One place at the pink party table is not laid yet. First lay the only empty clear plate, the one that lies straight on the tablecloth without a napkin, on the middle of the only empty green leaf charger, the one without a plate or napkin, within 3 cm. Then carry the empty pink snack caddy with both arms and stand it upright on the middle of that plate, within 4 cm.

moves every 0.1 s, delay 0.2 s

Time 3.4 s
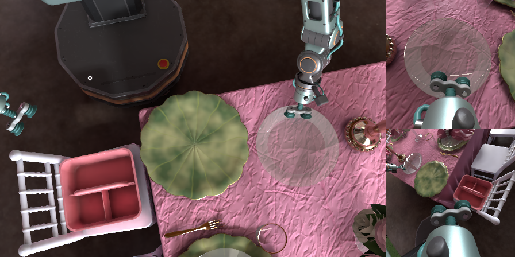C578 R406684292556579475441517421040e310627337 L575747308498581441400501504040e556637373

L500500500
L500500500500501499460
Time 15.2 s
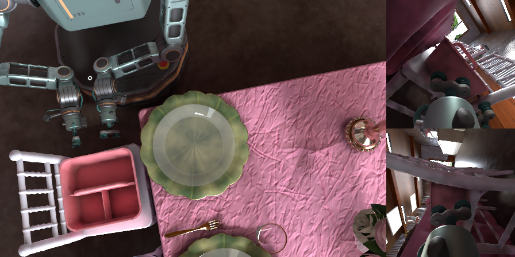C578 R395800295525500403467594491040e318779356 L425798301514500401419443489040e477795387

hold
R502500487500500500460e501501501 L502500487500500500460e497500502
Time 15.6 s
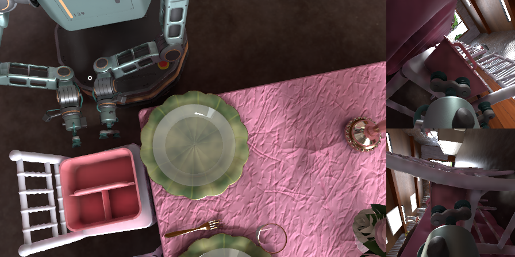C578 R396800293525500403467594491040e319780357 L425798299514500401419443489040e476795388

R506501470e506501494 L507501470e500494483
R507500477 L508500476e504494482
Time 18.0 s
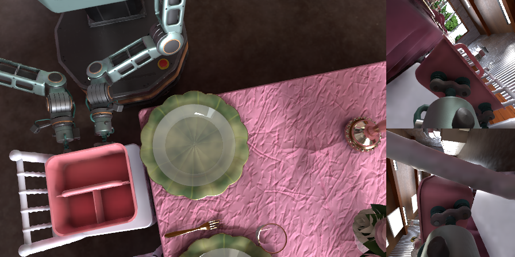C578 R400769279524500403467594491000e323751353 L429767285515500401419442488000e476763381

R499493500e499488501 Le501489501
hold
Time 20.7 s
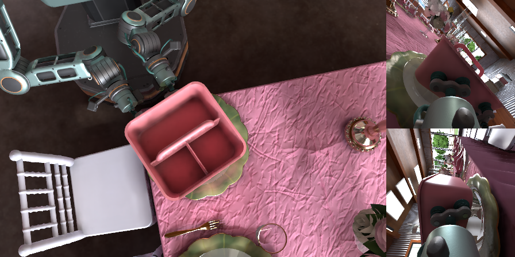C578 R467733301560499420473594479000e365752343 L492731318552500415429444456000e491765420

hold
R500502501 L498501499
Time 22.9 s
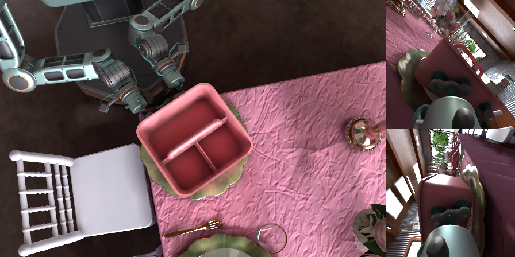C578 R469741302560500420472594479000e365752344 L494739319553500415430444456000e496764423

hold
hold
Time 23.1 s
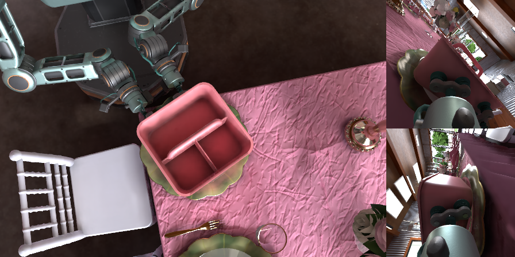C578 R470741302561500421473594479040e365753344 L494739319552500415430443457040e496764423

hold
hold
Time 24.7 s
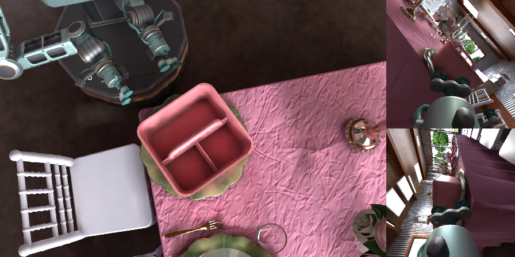C578 R450743322561500421473594479040e349757356 L483740344552500415430443457040e488758450

hold
hold
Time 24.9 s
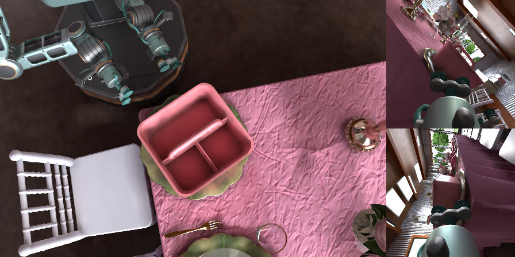C578 R450743322561500421473594479040e349757356 L483740344552500415430443457040e488758450

hold
hold
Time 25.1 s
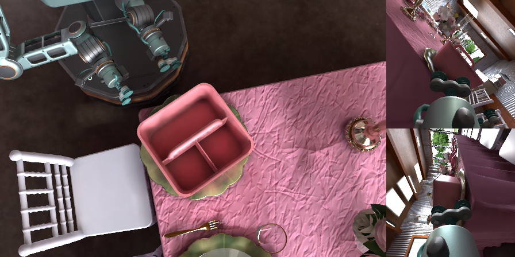C578 R450743322561500421473594479040e349757356 L483740344552500415430443457040e488758450

hold
hold
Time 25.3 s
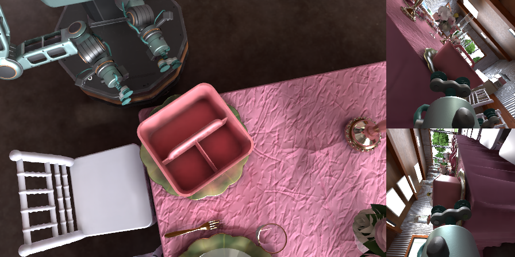C578 R450743322561500421473594479040e349757356 L483740344552500415430443457040e488758450

done
